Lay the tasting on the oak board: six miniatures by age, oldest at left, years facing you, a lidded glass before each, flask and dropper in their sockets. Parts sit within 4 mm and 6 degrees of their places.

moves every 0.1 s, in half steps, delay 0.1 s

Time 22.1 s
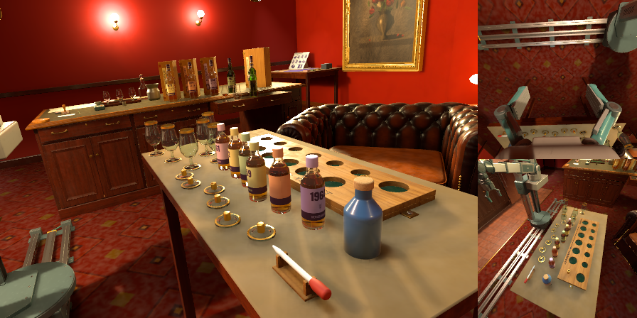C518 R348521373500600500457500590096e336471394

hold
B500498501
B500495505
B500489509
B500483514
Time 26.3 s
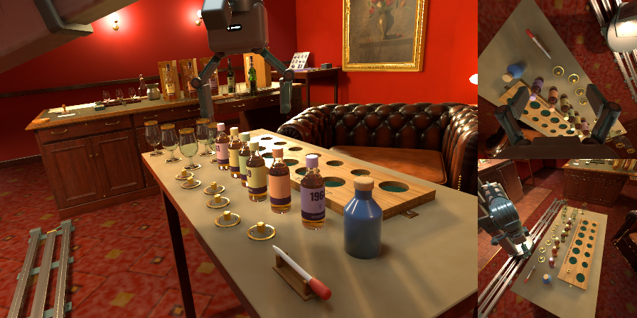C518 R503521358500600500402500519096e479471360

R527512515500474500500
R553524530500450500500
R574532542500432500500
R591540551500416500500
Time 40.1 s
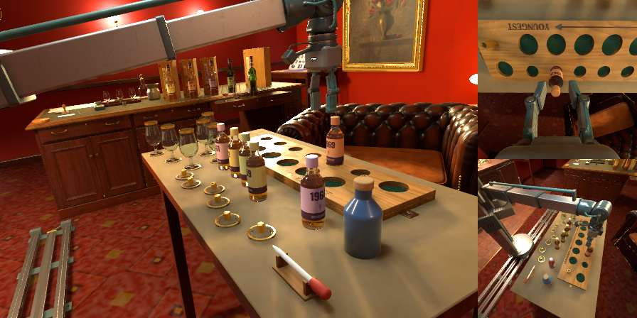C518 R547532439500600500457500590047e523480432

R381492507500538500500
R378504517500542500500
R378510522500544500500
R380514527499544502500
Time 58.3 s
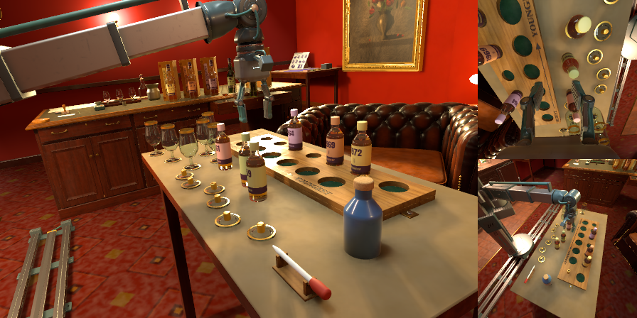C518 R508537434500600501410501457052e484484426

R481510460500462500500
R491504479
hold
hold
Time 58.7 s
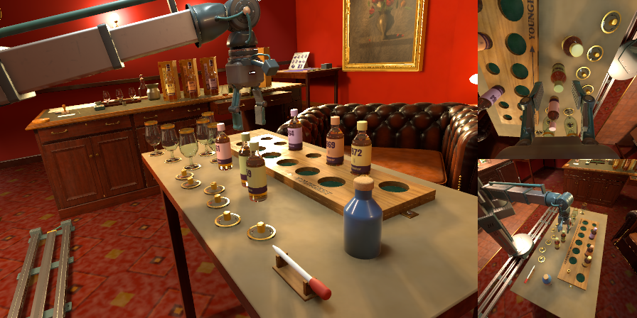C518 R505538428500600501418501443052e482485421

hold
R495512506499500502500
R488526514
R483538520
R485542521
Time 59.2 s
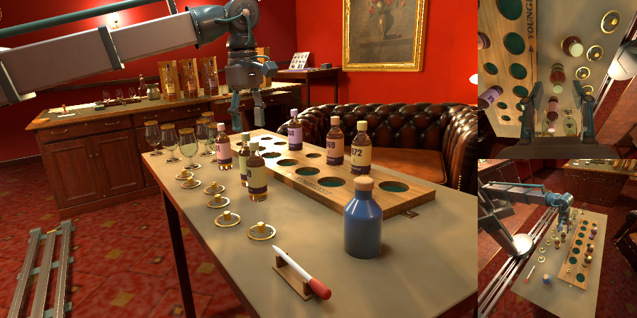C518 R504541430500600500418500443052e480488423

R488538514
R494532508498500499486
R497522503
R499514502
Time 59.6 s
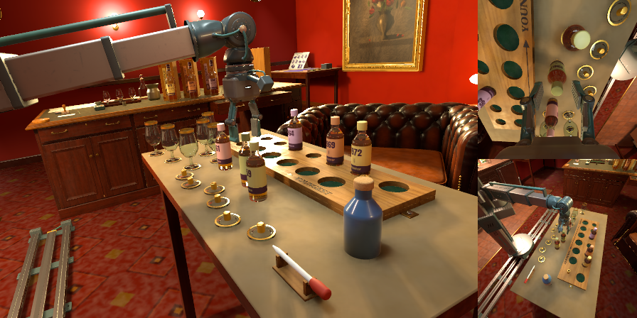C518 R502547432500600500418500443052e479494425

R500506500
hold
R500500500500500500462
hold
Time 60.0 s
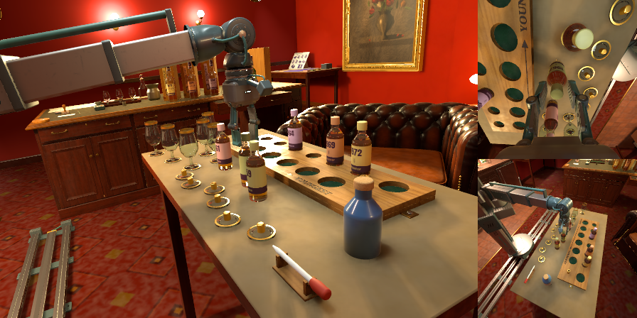C518 R502548432500600500418500443036e479494425

hold
hold
hold
hold
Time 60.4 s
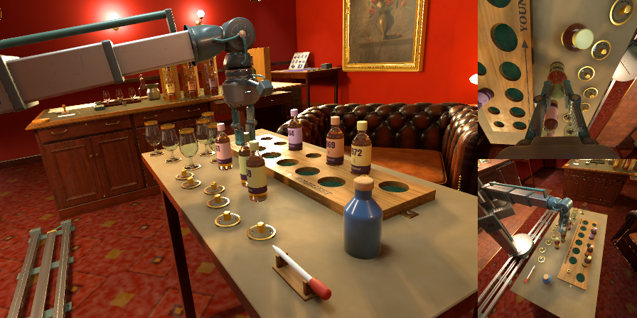C518 R502548432500600499418500443019e479494425

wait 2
R502490501
R504478501500502500500
R512456508500516500500
R525440516500534500500
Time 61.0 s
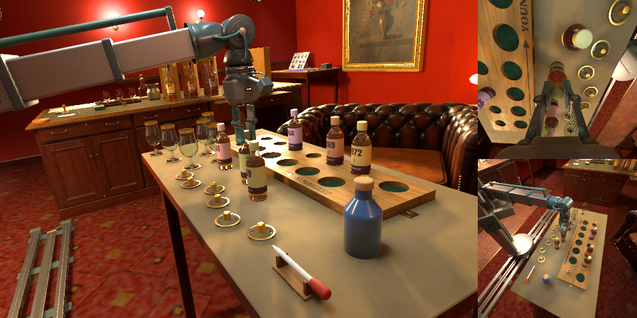C518 R503545433500600499416500445019e479491425

R546428529500560500500
R564426539502582501500
R579436549502594501500
R588448557500598500500
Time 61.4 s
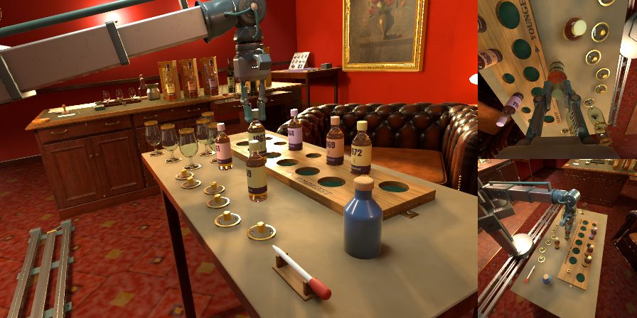C518 R513533439500600500401500485019e490481431

R594464559500600500500
R597474562500600500500
R598486560500600500500
R599498563500600500500
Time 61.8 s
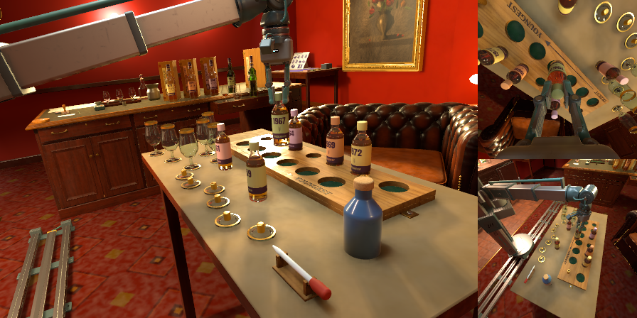C518 R530528449499600500410499544019e507475441

R596518561500600500500
R588536557500598500500
R572552545498580499500
R551556533500560497500
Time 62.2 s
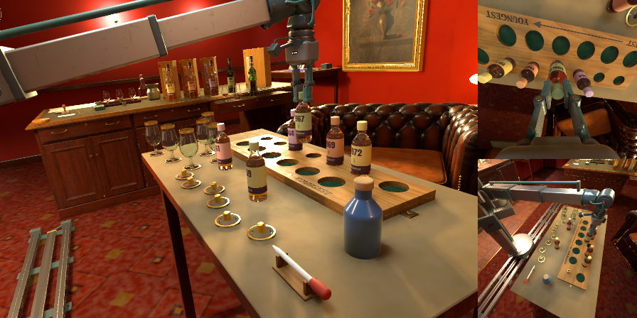C518 R545533459499600500449500586019e523480451

R530550518501534498500
R513536509
R503518503500504500500
R500508500
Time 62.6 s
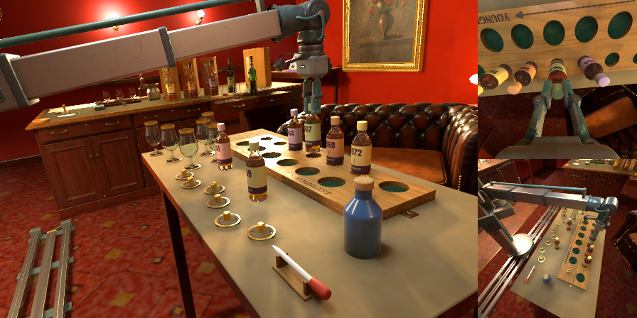C518 R549540462500600500462499593019e526486453

hold
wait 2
R500500500
R500504500
R502508501
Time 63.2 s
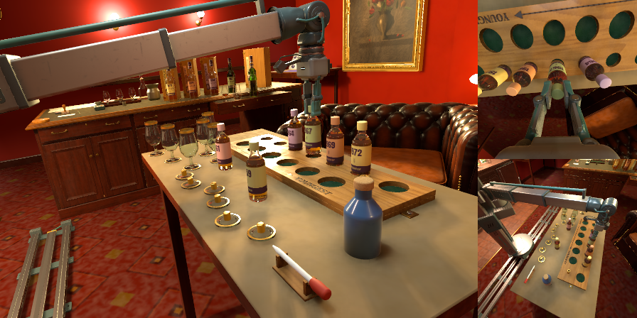C518 R549541462500600500462500593019e526487453

R502512501
R500512500
R500512500
R500510500
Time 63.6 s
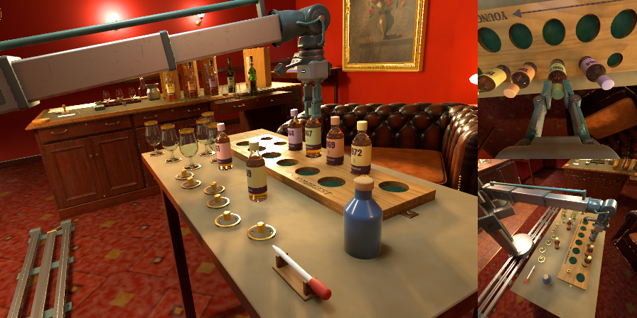C518 R549543462500600500462500593019e526489453

R500510500
R500510500
R500510500
R500508500
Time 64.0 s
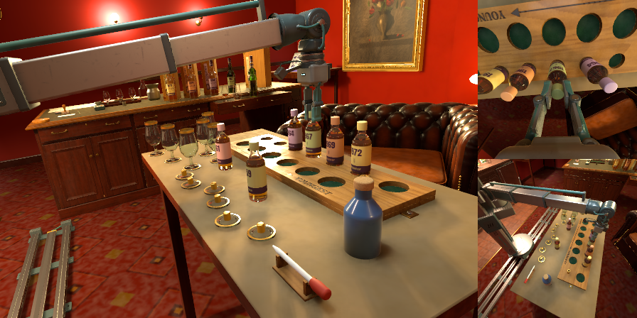C518 R550545462500600500462500593019e526491453

R500506500
hold
hold
hold
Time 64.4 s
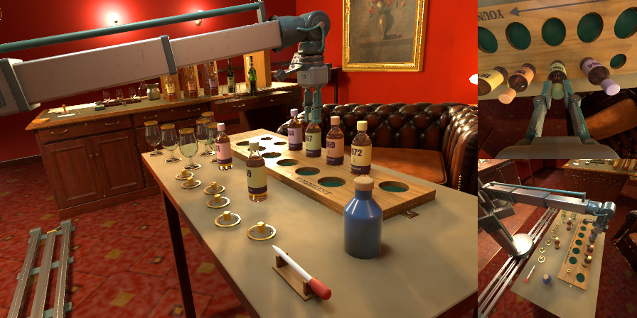C518 R550546462500600500462500593019e526491453

hold
R500502500500500500521
hold
hold
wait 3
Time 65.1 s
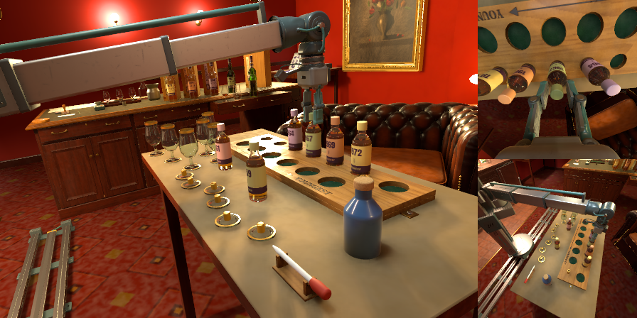C518 R550546462500600500462500593041e526492453

hold
hold
R494480498
R487460491500500500511
R463438476500502500500
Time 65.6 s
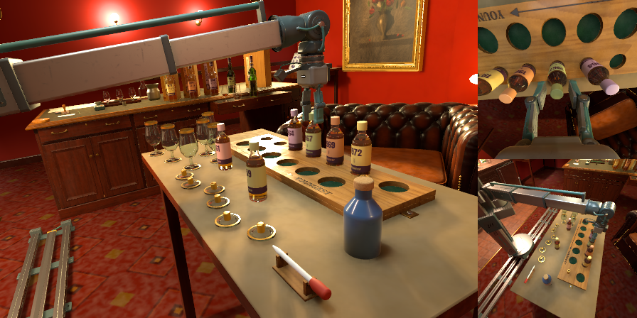C518 R549543461500600500462500593042e526489453

R436430458500506500500
R414440437500508500500
R404460418500510500500
R405482405500512500500
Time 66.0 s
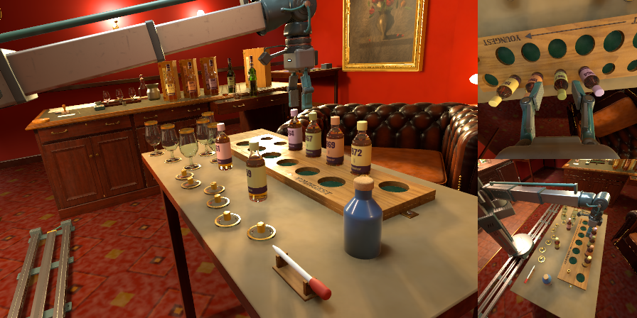C518 R536533452500600500466500594052e513480444

R407498400500514500500
R410508397500514500500
R411514392500512500500
R413518392500512500500
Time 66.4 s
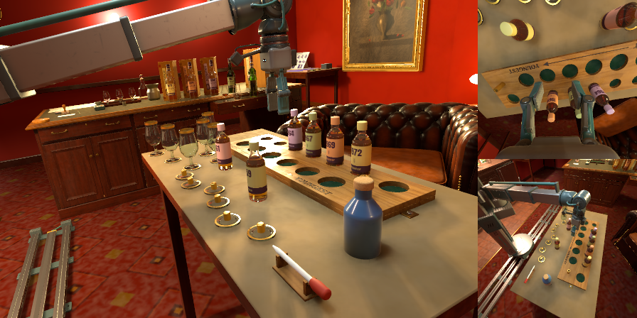C518 R520533434500600500474500596052e496481427

R416520392499512502500
R423518403499510502500
R434516414499508502500
R451512437
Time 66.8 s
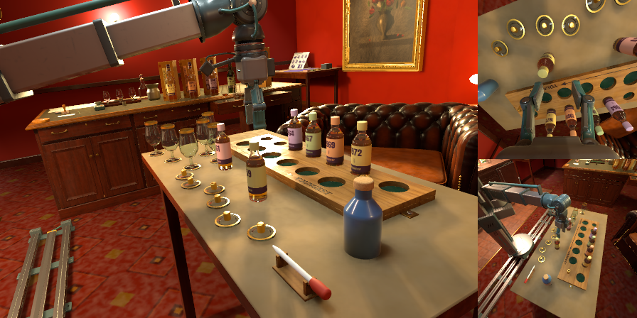C518 R506537416500600500480500598052e482484411

R468508460
R483504480
R494502492
hold
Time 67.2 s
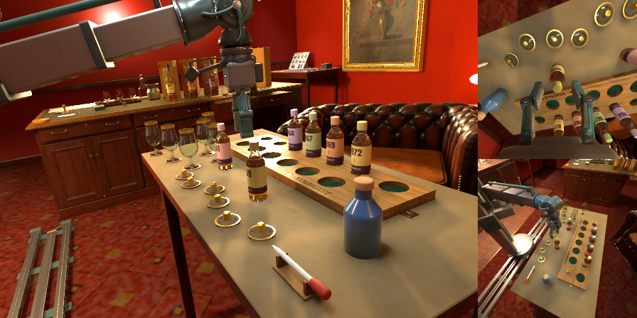C518 R502538411500600500481500598052e477485406

hold
R509512502
R517526504
R527538505
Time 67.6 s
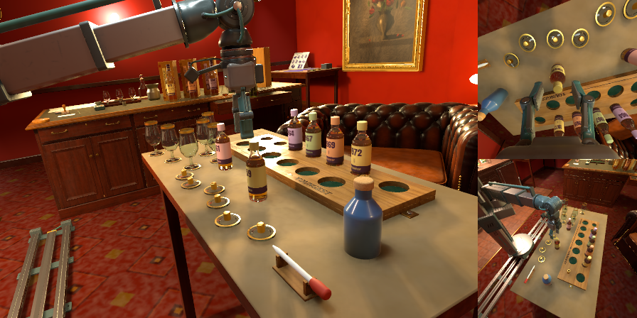C518 R503539411500600500481500598052e479487406

R529544506
R522540505
R510534503498502499486
R503522500
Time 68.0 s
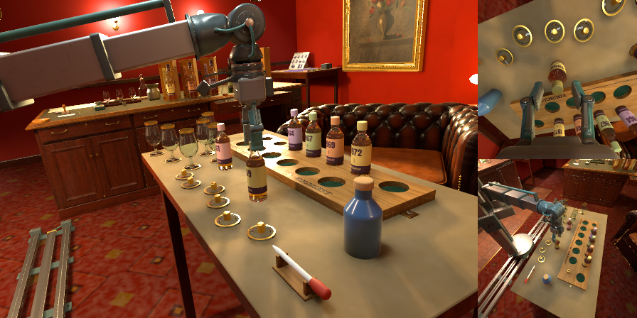C518 R507546412500600500481500598052e483493407

R500514500
hold
R500504500
R500502500500500500462
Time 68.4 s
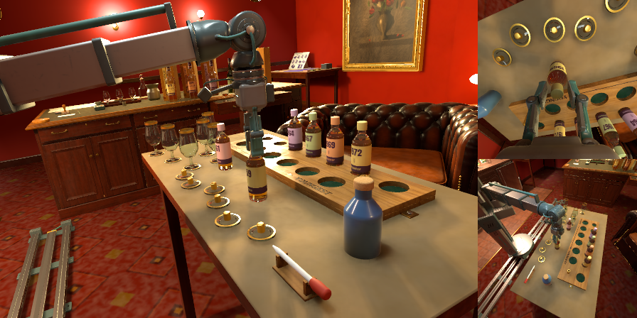C518 R507548412500600499482501598038e482494408

hold
hold
hold
hold
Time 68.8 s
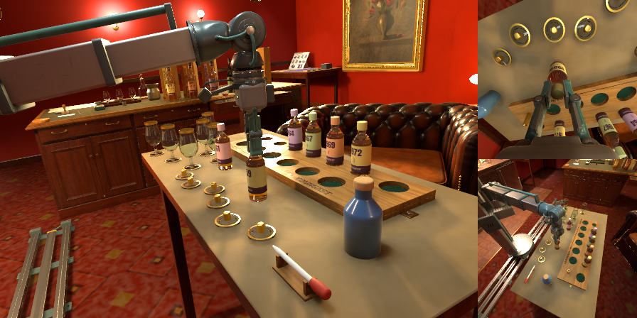C518 R507548412500600499482501598020e482494408

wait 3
R500488500
R500476503
R501454517500498500500
R504436535
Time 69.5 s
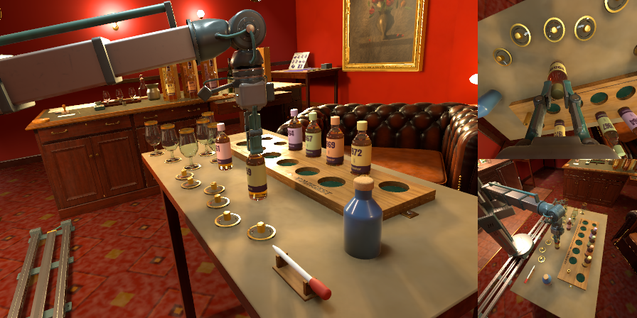C518 R507546412500600499481501598019e482491408

R509426566500496500500
R513426590500494500500
R516440611502492501500
R517454619502492501500
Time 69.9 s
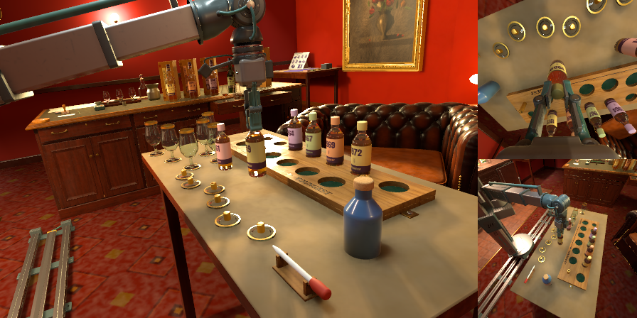C518 R508534424500600499479501598019e485481421

R517466625503492500500
R516472629501492498500
R516478629501490498500
R516482629500490500500
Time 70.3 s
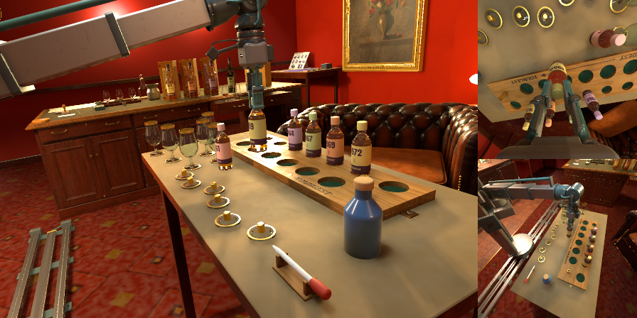C518 R511528446500600500474500597019e489476440

R517486631500488500500
R517486631500488500500
R517488631502490501500
R517490631502490501500
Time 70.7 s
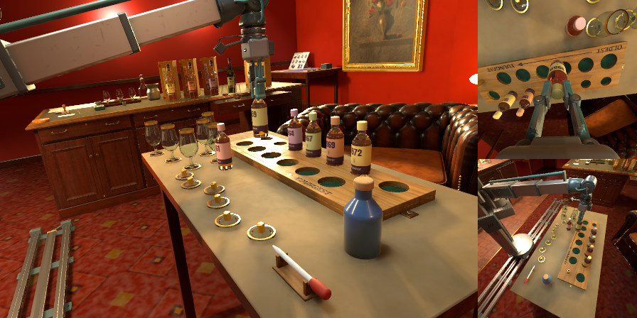C518 R514525469500600499467501594019e493473461

R517494631503490500500
R517498631501490498500
R516504629501490498500
R517512628500492500500
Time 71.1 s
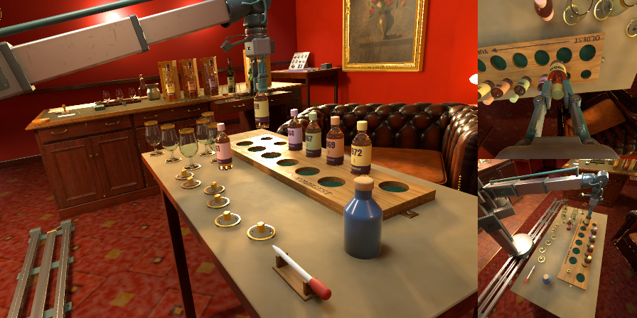C518 R518525492500600500462500592019e497473482

R515528624500492500500
R515544615500494500500
R511560591500494500500
R509564566
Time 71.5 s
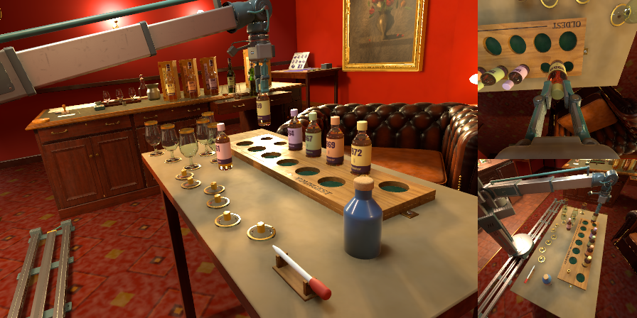C518 R520530513500600500457500590019e500479501

R504554538
R500538518
R500518506
R500508500
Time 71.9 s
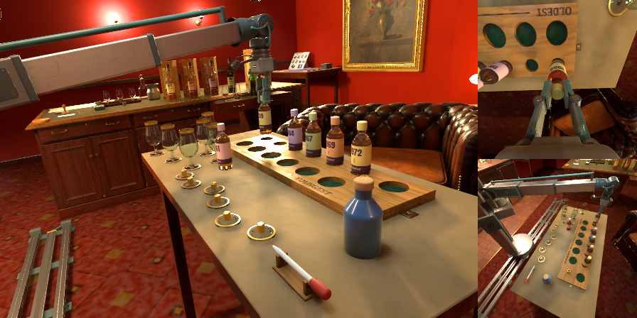C518 R521539520500600500456500590019e501486505

hold
hold
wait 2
R503504500
R503508500500502500500
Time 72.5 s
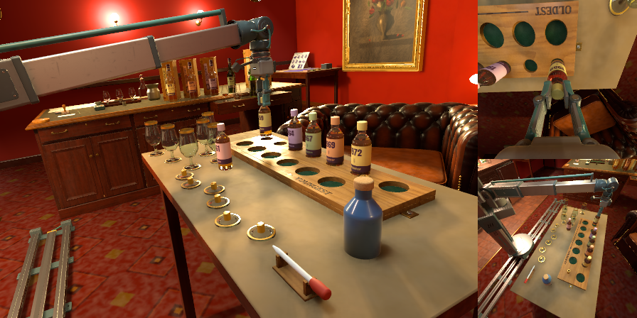C518 R521540520500600500456500590019e501486505

R503512500
R503512500
R501512498
R500512500
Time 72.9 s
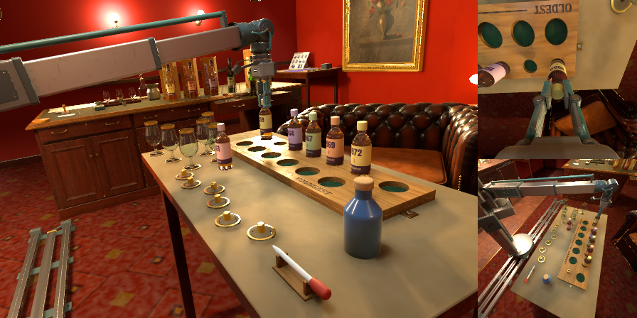C518 R522542520500600500457500590019e502488505

R500512500
R500512500
R500512500
R500512500
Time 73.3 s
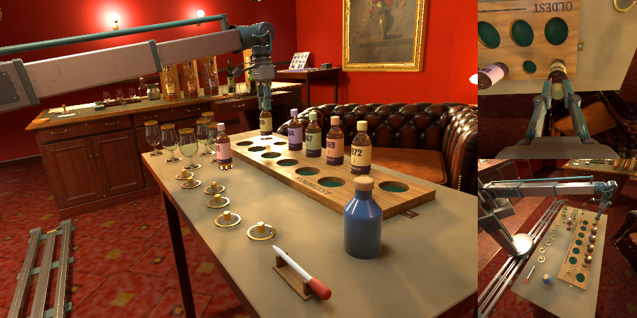C518 R522545520500600500457500590019e502490505

hold
hold
hold
hold
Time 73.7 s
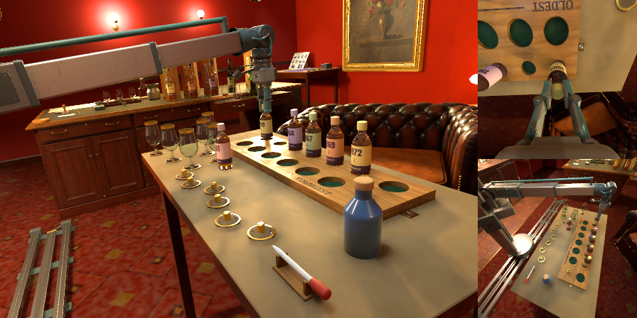C518 R522546520500600500457500590019e502491505

R500500500500500500521
hold
hold
hold
hold
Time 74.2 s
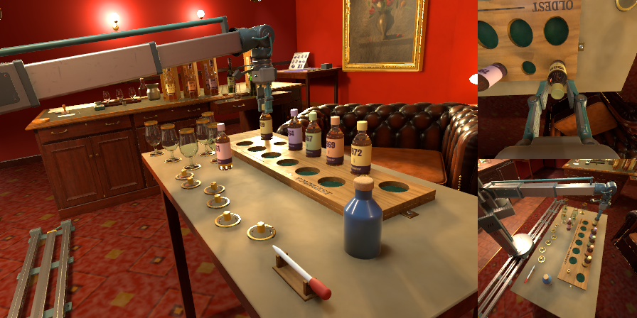C518 R522546520500600500457500590041e502491505

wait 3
R495482496
R488462492500500500511
R466442479
R444434460
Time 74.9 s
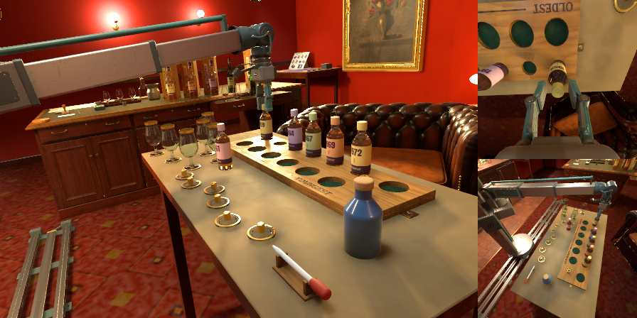C518 R521542519500600500457500590041e500487504

R424446435500498500500
R417466413
R418486396500496500500
R422500388502496501500
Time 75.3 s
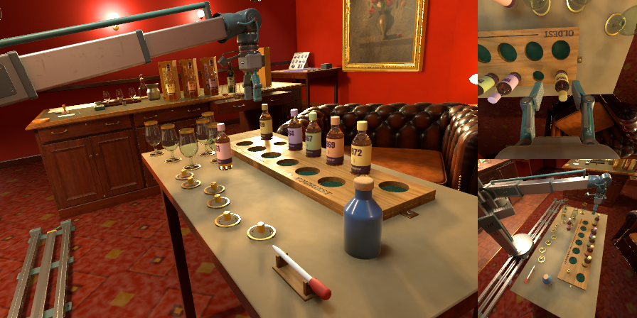C518 R508533507500600500456500590052e486481491

R426508384500496500500
R427514382500496500500
R428516381500496500500
R431516383499496502500
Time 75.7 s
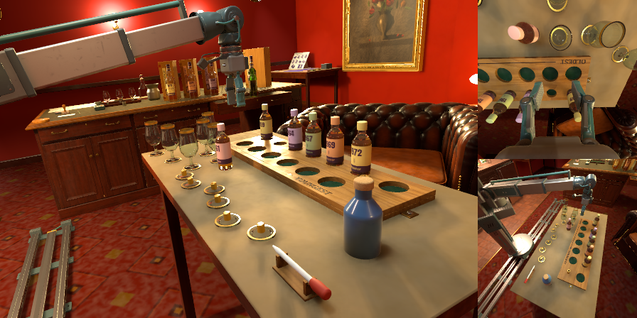C518 R495535487500600501454500589052e472483471

R438514391
R446514409499498502500
R461510432500498500500
R474506457
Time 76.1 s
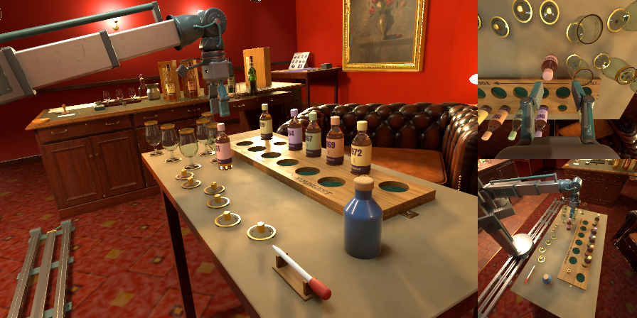C518 R484537469500600501453499588052e462485455

R487504478
R495502490
hold
hold
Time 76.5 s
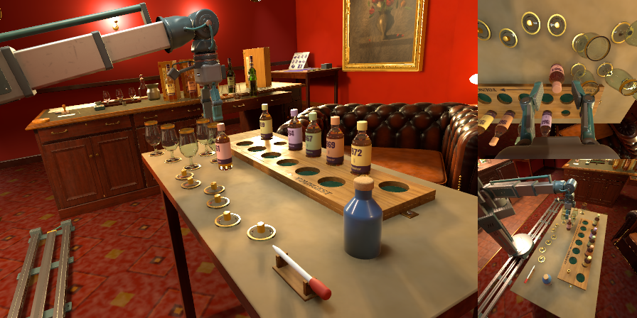C518 R482538465500600501452499588052e460486452

hold
R507512504
R516524509
R524536512499500502500
R528542513
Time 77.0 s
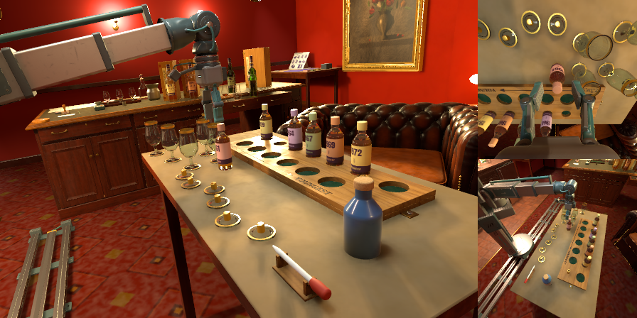C518 R483541465500600501452499588052e462488453

R519538508
R509532505498500499486
R502520501
R500514500
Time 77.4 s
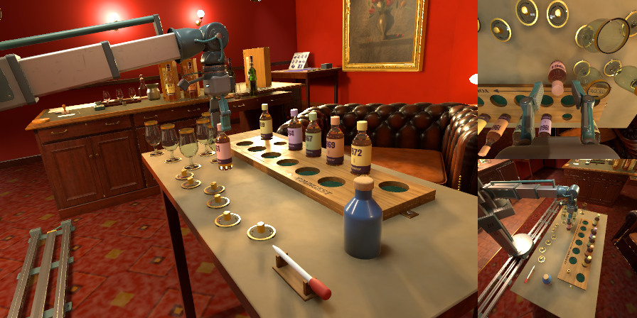C518 R486547467500600500452500588052e465493455

hold
R500504500
hold
R500500500500500500462
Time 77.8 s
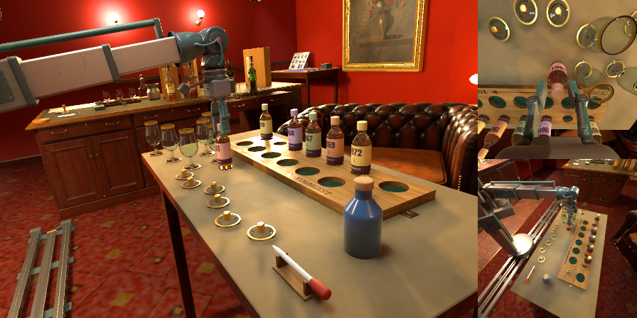C518 R486548467500600499452501588038e465494455

hold
hold
hold
hold
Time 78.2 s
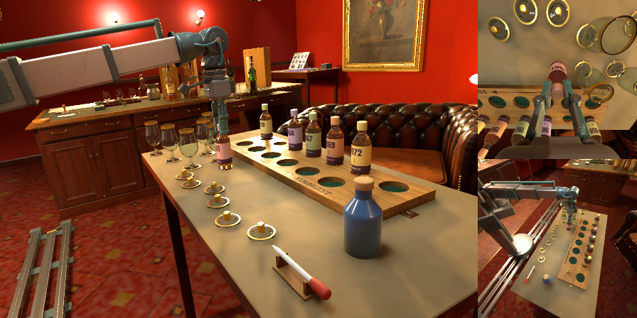C518 R486548467500600499452501588020e465494455

hold
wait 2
R502488501
R505474504
R518448510
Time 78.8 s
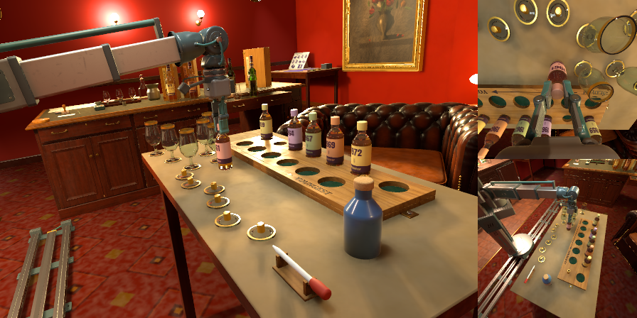C518 R487547467500600499452501588019e465493455

R534430519500498500500
R560420535500494500500
R581422550502492501500
R597436565502490501500
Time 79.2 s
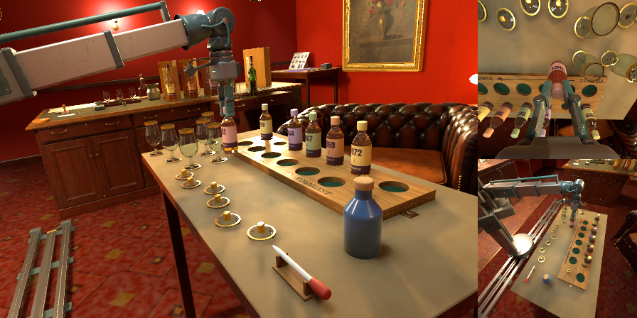C518 R495534472500600500450500586019e474482460

R604452575500490500500
R606470582500488500500
R608484587500488500500
R605506587501488498500
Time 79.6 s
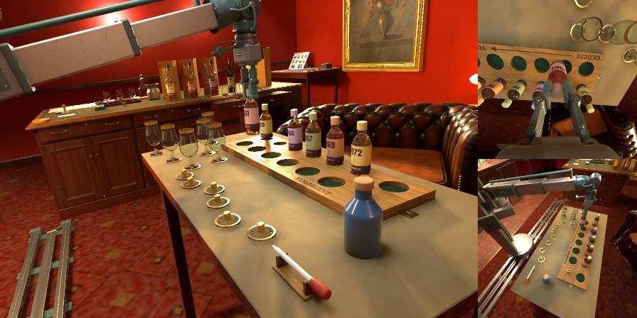C518 R514527486499600500444500583019e493475474

R599528582501490498500
R581550569
R561560552500496500500
R535556530
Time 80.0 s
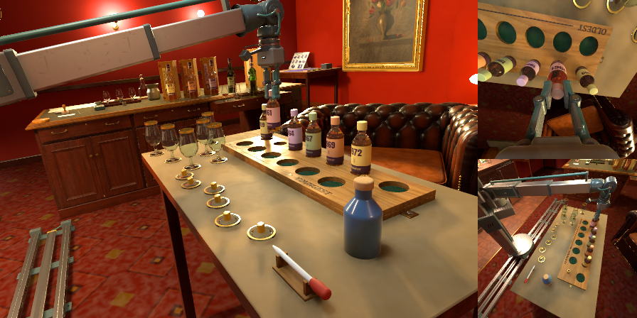C518 R529535499499600500440500580019e508481486

R517542514
R505522504
hold
hold
